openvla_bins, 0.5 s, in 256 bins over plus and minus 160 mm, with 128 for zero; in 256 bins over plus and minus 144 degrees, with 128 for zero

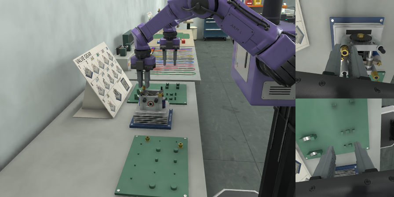R 112 -181 1243, 3 92 40, 99 3 -15, 40. L -16 -60 1057, 3 92 39, 95 10 -30, 19. Base. Camera 496, -3 -92 -39

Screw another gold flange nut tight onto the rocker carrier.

128 128 128 128 128 128 108 128 128 128 128 140 133 19 128 128 128
